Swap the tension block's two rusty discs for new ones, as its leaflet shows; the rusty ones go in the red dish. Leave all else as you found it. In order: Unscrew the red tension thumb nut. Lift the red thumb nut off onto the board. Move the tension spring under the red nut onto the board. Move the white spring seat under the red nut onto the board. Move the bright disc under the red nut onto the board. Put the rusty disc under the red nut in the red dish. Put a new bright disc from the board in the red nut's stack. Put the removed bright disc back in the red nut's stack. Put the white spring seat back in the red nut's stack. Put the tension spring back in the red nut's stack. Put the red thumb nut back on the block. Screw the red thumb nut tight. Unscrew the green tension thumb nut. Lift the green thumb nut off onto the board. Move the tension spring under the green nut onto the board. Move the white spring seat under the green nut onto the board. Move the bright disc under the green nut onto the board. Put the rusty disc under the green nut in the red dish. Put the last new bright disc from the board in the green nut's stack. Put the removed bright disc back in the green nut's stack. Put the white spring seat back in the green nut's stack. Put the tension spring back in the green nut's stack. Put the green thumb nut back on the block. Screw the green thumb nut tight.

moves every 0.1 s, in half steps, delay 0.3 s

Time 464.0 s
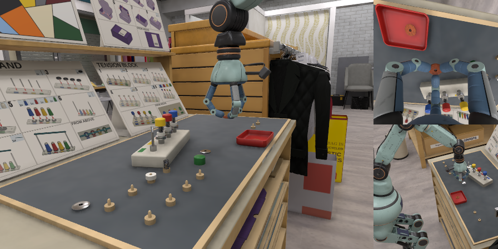C512 R530533422499600500423499436021t500481632i515509632m483509633e577418370

R543510523501504499500
R521504511
hold
R500500500i497498498m504497497
hold
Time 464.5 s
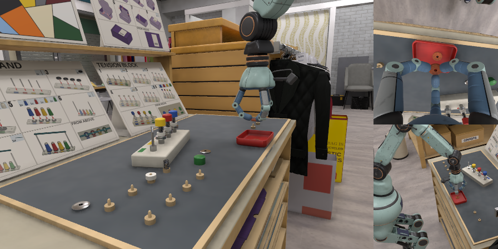C512 R549537432500600500421500439021t500481632i515509632m483509633e582417375

R500502500
R500514500
R500528497
R499536499
R500536500
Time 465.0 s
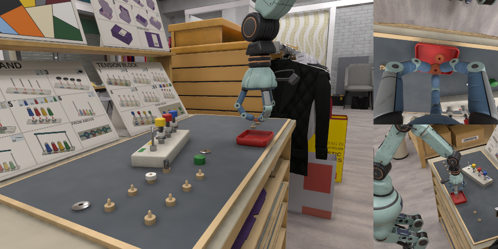C512 R550537432500600500421500439021t500481632i516508632m484509632e583417375

R500534500
R501528499i498498499m503497498
R501518499t500501500i499499500m501499500
Rt500499500i501501500m499501500
Rt500497500i503502500m497502500
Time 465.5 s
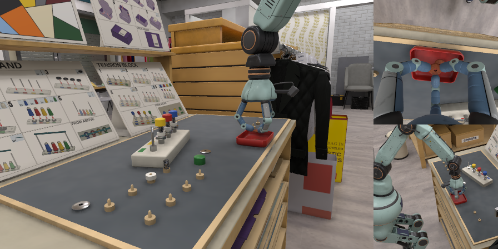C512 R550546432501600500421500439021t500481632i516508632m484509632e580421379

Rt500495500i505503500m495503500
Ri505503500
hold
hold
hold
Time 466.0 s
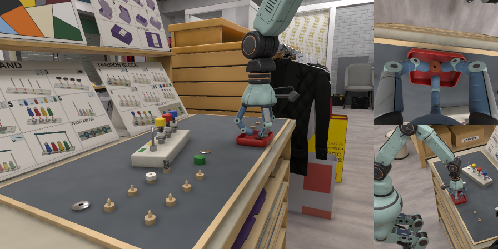C512 R550548432500600500421500439027t500478632i518510632m481510633e579422379

hold
R500480500
R499462501i500501500m500501500
R493462496
R484472485
R460486463500498500500
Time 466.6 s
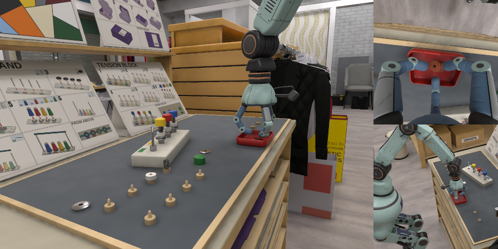C512 R550547432500600500421500439033t500475632i521512632m479512633e580421379

R440496444500496500500
R425502431499496501500
R419504428499496501500
R418504426499496501500
R419504425500496500500
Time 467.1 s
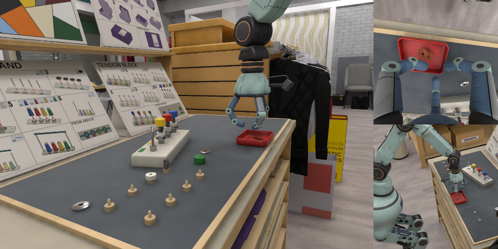C512 R542541425501600501422501438034t500475633i521513632m479513633e579418373

R418504426500496500500
R416502425499496501500
R419504425499496501500
R419504425499496501500
R418504426499496501500
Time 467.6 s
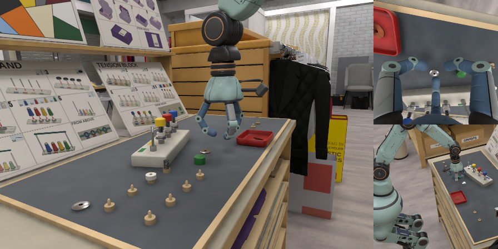C512 R519542405501600501424501435034t500475633i521513632m479513633e570420366

R419504428499494501500
R418504426
R418502426499496501500
R416502425499496501500
R418504426499496501500
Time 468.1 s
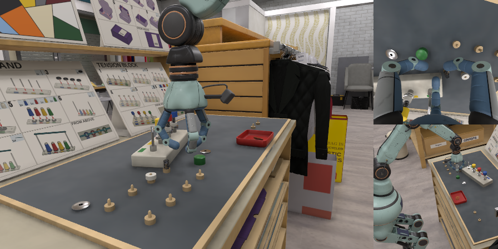C512 R497543385501600500427501432034t500475633i521513632m479513633e560426359

R420504427499496501500
R419504425499496501500
R420504429500496500500
R423504432501494501500
R440504447500494503500
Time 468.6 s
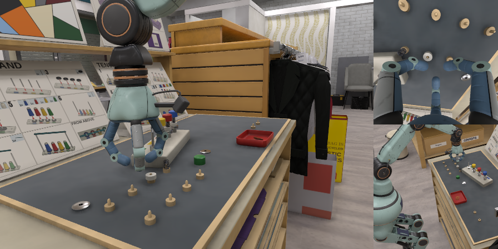C512 R474543365501600500429500429034t500475632i521513632m479513633e547436351

R462502465
R481500482499498501500
hold
hold
hold
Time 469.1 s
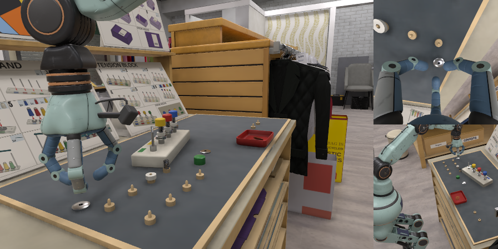C512 R456544349500600500432501426034t500475632i521513632m479513633e537450344

R500512500
R500524500
R499532501
R499534501t500505500i496497500m504497500
R500530500
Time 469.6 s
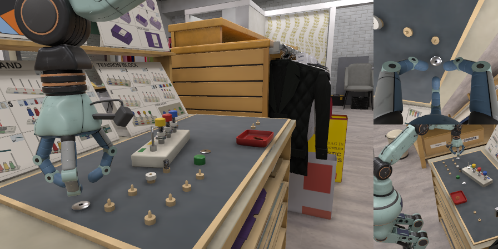C512 R456545349500600500433500426034t500475632i521513632m479513633e536451343

R500522500i496497500m504497500
R500512500t500503500i496498500m505497500
Rt500503500i496498500m505497500
Rt500503500i500501500m500500499
Rt500499499i498499499m502499498
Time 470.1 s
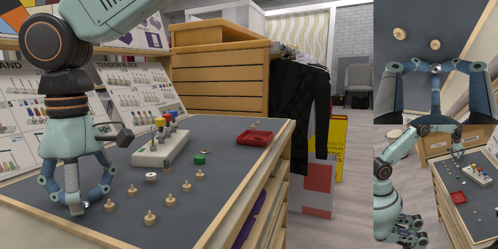C512 R455553349500600500433500426025t500480632i518510632m482510633e535455343

Rt500501498i496497497m505497497
R500502500t500502498i495496497m506497497
R500498500i495498497
R500484500
R501466504
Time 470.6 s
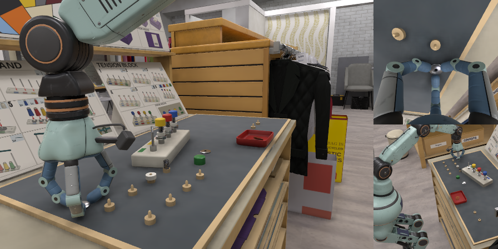C512 R455553349500600500433500426022t500481632i517509633m484509632e535455343

R509454522500502500500
R521448543500504500500
R533452568500504500500
R540456583500504500500
R542458589
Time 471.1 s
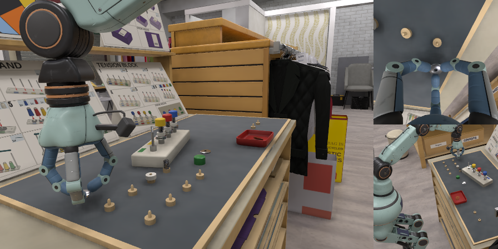C512 R456547351500600500432500426021t500481632i517509633m484508632e537451344

R544458591500504500500
R544460591
R542460592501504499500
R542460589500504497500
R538462582501504499500
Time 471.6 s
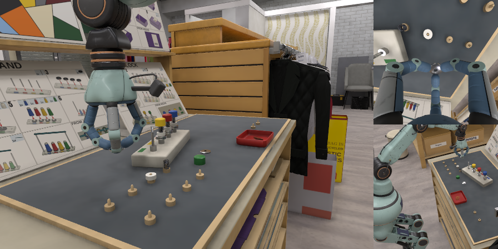C512 R467535372499600500430499429021t500481632i517509633m484508632e546439354

R530472565500504500500
R520480545500504500500
R509490522
R503498506
hold
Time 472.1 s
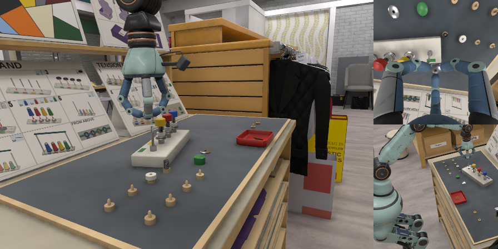C512 R478525394499600499427499431021t500481632i517509633m484508632e554433362

hold
R499512499501500499500
R499526499
R497532500
R499530501
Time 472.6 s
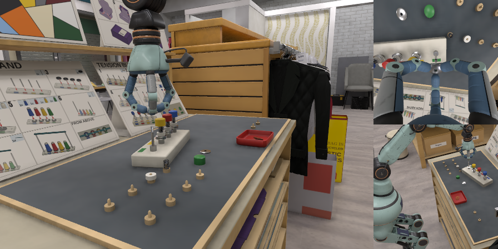C512 R479524397500600500427500432021t500481632i517509633m484508632e555432363

R500524500
R501520499
R501522499
R500528500
R500534500
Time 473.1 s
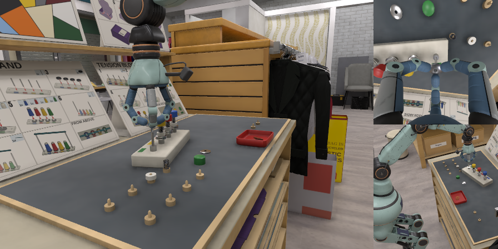C512 R479531397500600500427500432021t500481632i517509633m484508632e553435364

R500536500
R500534500
R500528500t500502499i496498498m504497498
R500514500t500501499i499499499m501499499
R500504500t500499500i501501500m499501500
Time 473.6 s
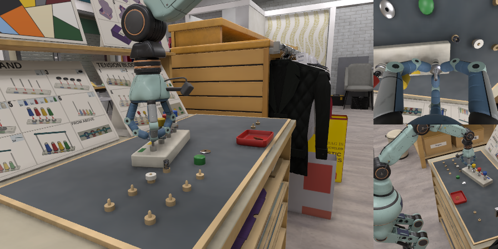C512 R479540397500600500427500432021t500481632i517509632m484509633e550438365

Rt500497500i503502500m497502500
Rt500494500i505503500m495503500
Rm495503500
hold
hold
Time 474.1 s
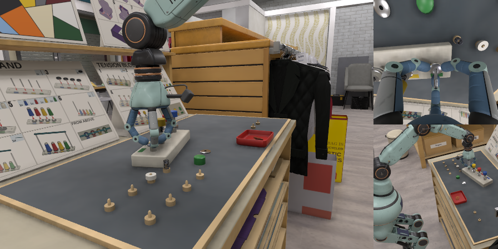C512 R479542397500600500427500432025t500479632i518510632m482510633e550440365

hold
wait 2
R500482500
R500462500
R500444500
R504438502500498500500
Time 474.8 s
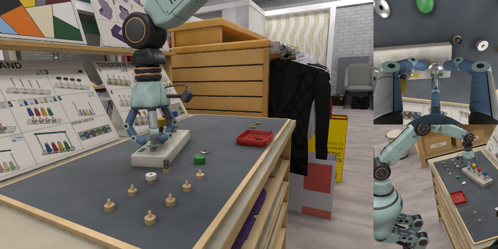C512 R479542397500600500427500432034t500475632i522512632m478512633e550440365

R517446509500486500500
R536464518500472500500
R561486530499466499500
R579504541499466499500
R582526541500466500500
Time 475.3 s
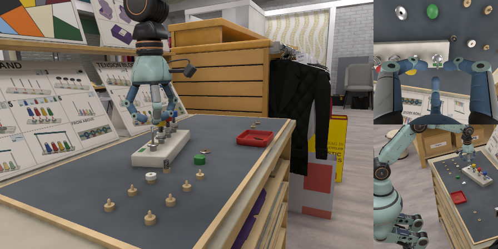C512 R481528398500600501432500427034t500475632i522512632m478512633e554433364

R579546538500466500500
R570560533501466499500
R558562530501466499500
R545552521501466499500
R528534512500468500500
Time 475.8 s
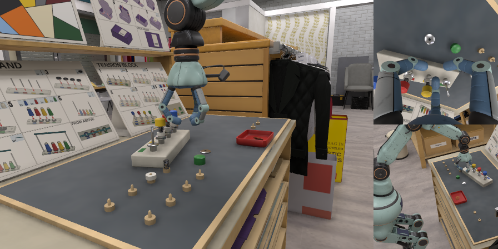C512 R502534408500600500459500409034t500475632i522512632m478512633e564426367

R514518506500480500500
hold
hold
hold
hold
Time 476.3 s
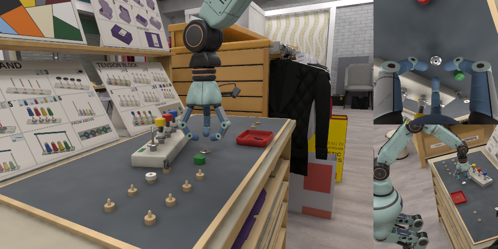C512 R511544412500600500483500401034t500475632i522512632m478512633e565427371

R500510500
R500522500
R500530500
R499534499t500506500i496498500m505498500
R499530499
R500522500i496498500m505498500
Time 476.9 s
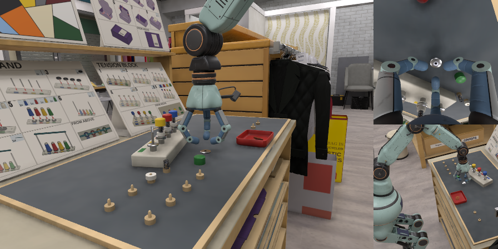C512 R511547412500600500483500401034t500475632i522512632m478512633e564428371

R501512501t500503500i496498500m504497500
Ri496498500m504497500
R500500500t500503500i496498500m500499500
Rt500500499i498499499m502499499
Rt500502498i496498497m505498496
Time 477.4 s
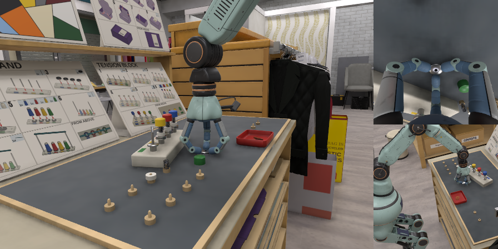C512 R511553412500600500483500401022t500481632i517510633m484509633e561431373

Ri497498497m505498497
R500498500t500501499i498498498m504498498
R500482500
R499462499500502500500
R489446494500514500500t500502499
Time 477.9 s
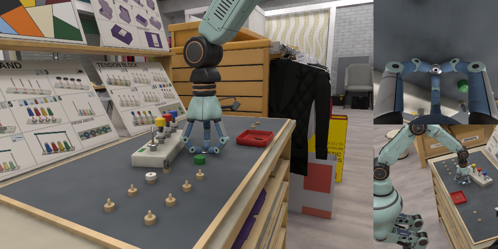C512 R511553412500600500483500401021t500481632i516509632m484509633e561431373

R475438488500528500500
R457438480500534500500i497499499
R441440473500534500500i496499498
R429448465500534500500t500503498m504498497
R419454460499534499500
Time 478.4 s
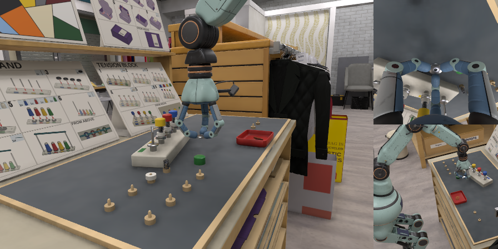C512 R507541410500600500469500405021t500480632i516509632m484508633e564427370

R418458459499534499500i496498498
R423460462500534500500
R440470471499534501500
R460480480499532501500
R480492491500520500500
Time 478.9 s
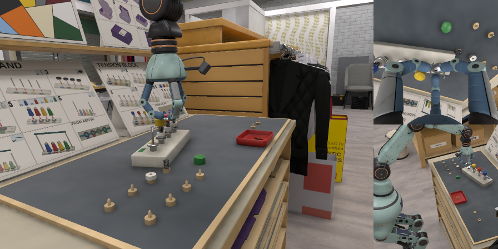C512 R487527401501600500440501420021t500481632i516509632m484509632e559429365

R494498497
R500500500500500503500
R500500500
hold
R500502500
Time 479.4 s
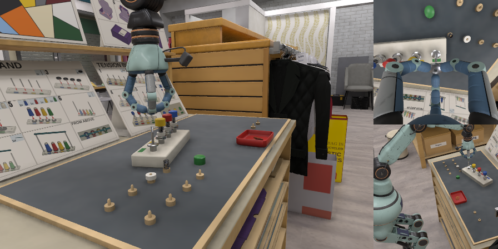C512 R479523397501600500426501432021t500481632i516509633m484509632e554433363

R499512501
R499524501
R499530501
R500528500
R500524500
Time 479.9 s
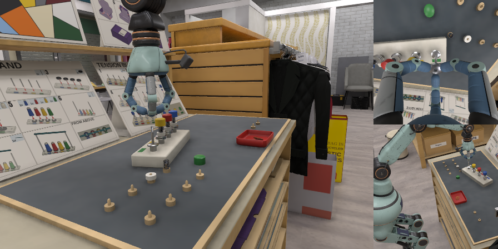C512 R479525397500600500427500432021t500481632i516509633m484509632e554433363

R500520500
R500522500
R500526500
R500530500
R500532500
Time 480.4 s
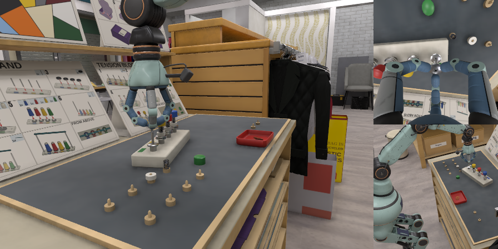C512 R479532397500600500427500432021t500481632i516509633m484508632e552435364

R500530500
R500526500t500502499i497498498m503499499
R500514500t500501500i499499500m501499500
R500504500t500499500i501501500m499501500
Rt500497500i503502500m497502500
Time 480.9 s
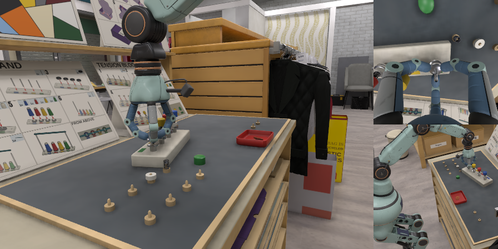C512 R479540397500600500427500432021t500481632i516509633m484509632e550438365

Rt500494500i505503500m495503500
Rt500496500m495503500
hold
Rt500499500
hold
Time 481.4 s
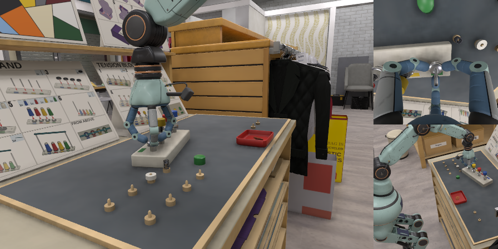C512 R479541397500600500427500432029t500476632i520511633m481511633e550439365

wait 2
R500480500499500499500
R500460500
R500448500
R500448497
R502460479
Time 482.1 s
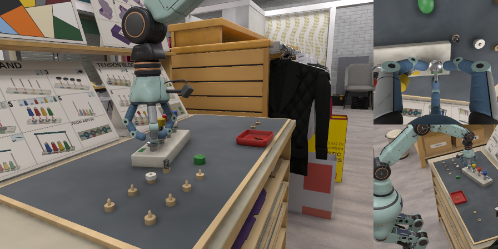C512 R479538397500600500427500432033t500475632i521512633m479512633e550439365

R504476461
R503490453
R504496461
R502498476
R500500492
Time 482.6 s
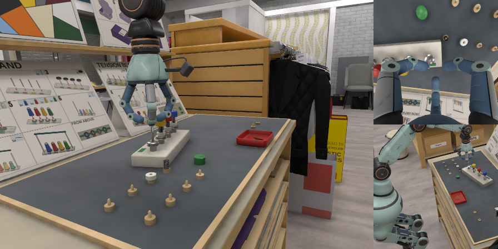C512 R479528392500600500427500432033t500475632i521512633m479512633e554433362

hold
hold
Rt500500501m499501500
Rt500493507i506504506m494504506
Rt500477514i521513514m479512514
Rt500458515i534520515m467519515
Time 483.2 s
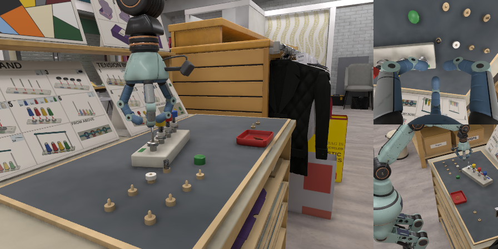C512 R480528387500600500427500432033t500475632i521512633m479512633e554431359

Rt500458508i538522508m462522508
Rt500469500i526515501
Rt500483497i517510497m483510497
Rm492505498
hold
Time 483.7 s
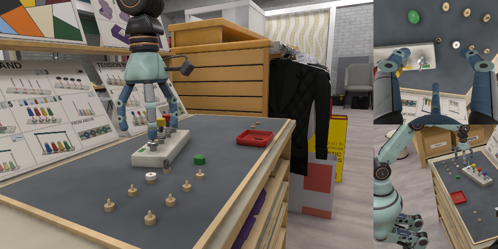C512 R480528387500600500427500432122t500430649i559534649m441534649e554431359

hold
R502504496t500505500i495497500m505497500
R502508490501498501500t500513500i490494500m510494500
R502508487t500512500i490494500m510494500
R502508487500498500500t500509500i491494500m509495500
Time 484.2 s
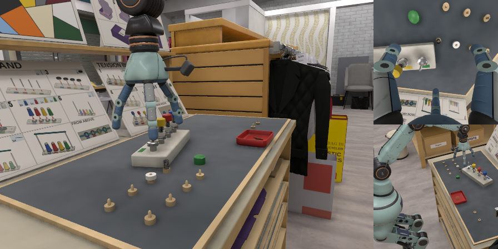C512 R480528387500600500427500432142t500418647i570541647m429541647e554431359

R500510489t500506500i491494500m509495500
R502510487500498500500t500505500i490494500m509494500
R502512485500496500500t500505500i490495500m509495500
R502514482t500506500i490495500m509494500
R502516479t500507500i490495500m510495500
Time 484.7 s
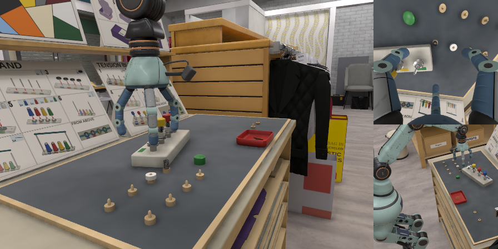C512 R480531384500600500428500431112t500435647i555531647m445532647e554430358

R502516476500498500500t500508500i490494500m510494500
R502518476t500509500i490494500m510494500
R501518477500498500500t500509500i490494500m510494500
R502516479t500508500i489494500m511494500
R503514480500496500500t500511500i489494500m511494500
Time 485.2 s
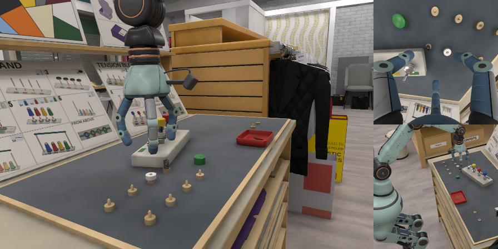C512 R480535378500600500430500429083t500445647i540523647m459524647e554430356

R502512485t500512500i489493500m511494500
R502510487500498500500t500512500i490494500m511493500
R500508489499498499500t500513499i495497499m505497499
R500508489t500513499i496498499m505497499
R502508490500498500500t500502499i497498499m503498499
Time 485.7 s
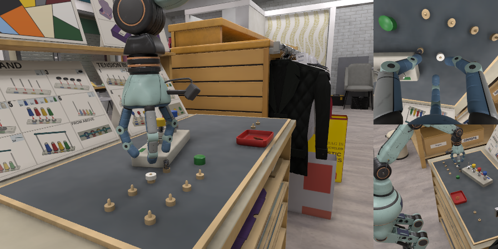C512 R481539373500600500431500427048t500462647i524514647m475515647e553430354

R502506490t500502499i493496498m508495498
R500504494500498500500t500504500i499500500m501500500
Rt500503501
R500500500t500503501
Rt500501500i499499500m501500500
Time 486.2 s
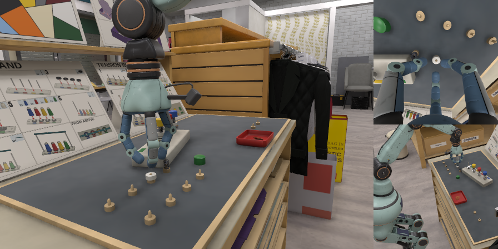C512 R481541370500600500432500426027t500472646i516509646m484509646e552431353

Rt500504498i495496498m506497498
Rt500502499i499499499m501499499
R500506500t500505499i496497498m504497498
R500514500t500500501i504502502m496502502
R500522500m496502502
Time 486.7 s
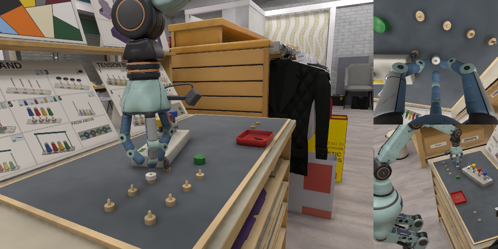C512 R481541370500600500433500426022t500478646i515509645m485509645e552431353

R500524500
R500524500t500504500i496498500m503498500
R500522500
R500516500t500504500
Rt500504500i496498500m504498500
